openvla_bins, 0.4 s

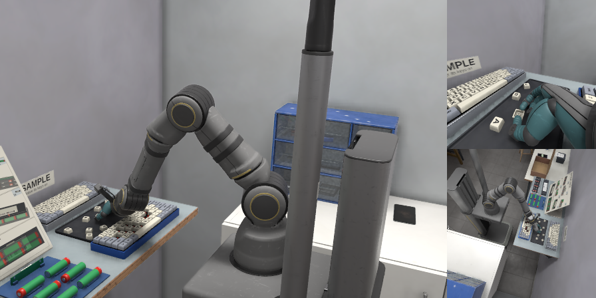R -358 193 1394, -75 58 32, 18 -30 94, 6, tips 14 25 90, 15 50 91, 5 36 61. Base. Camera 635, 4 -95 -31

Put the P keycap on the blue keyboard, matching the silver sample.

129 121 126 126 131 114 11 128 129 127 128 127 128 128 128 127 128 128 128
